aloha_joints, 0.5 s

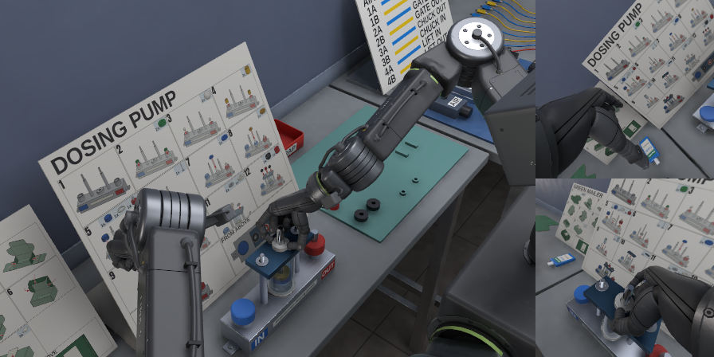R joints 114 30 -114 123 59 -42 106, 449 43 153, -11 42 -90, 97 25 0, 15, tips 14 20 91, 15 57 92, 5 38 52, -9 36 47, -18 35 43. L joints 147 71 -121 117 95 -73 36, 466 289 303, 0 0 -100, -99 15 0, 60, tips 13 11 103, 13 -87 104, 5 -37 62, -9 -34 56, -18 -33 50. Torso joints 692. Base. Camera -7 587 934, 50 -56 -66, -76 -65 -2
[2.568, 1.236, -2.107, 2.034, 1.657, -1.277, 0.624, 0.75, 0.013, 0.011, 0.103, 0.013, -0.087, 0.104, 0.005, -0.037, 0.062, -0.009, -0.034, 0.056, -0.018, -0.033, 0.050, 1.991, 0.522, -1.994, 2.148, 1.023, -0.741, 1.858, 0.19, 0.014, 0.020, 0.091, 0.015, 0.057, 0.092, 0.005, 0.038, 0.052, -0.009, 0.036, 0.047, -0.018, 0.035, 0.043, 0.692, 0.000, 0.000, 0.000]

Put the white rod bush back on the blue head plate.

[2.568, 1.237, -2.107, 2.035, 1.657, -1.277, 0.624, 0.74, 0.013, 0.010, 0.103, 0.013, -0.089, 0.104, 0.005, -0.037, 0.062, -0.009, -0.034, 0.056, -0.018, -0.032, 0.050, 2.026, 0.534, -1.983, 2.147, 1.086, -0.740, 1.820, 0.26, 0.014, 0.017, 0.091, 0.015, 0.062, 0.092, 0.005, 0.038, 0.052, -0.009, 0.036, 0.047, -0.018, 0.034, 0.043, 0.692, 0.000, 0.000, 0.000]
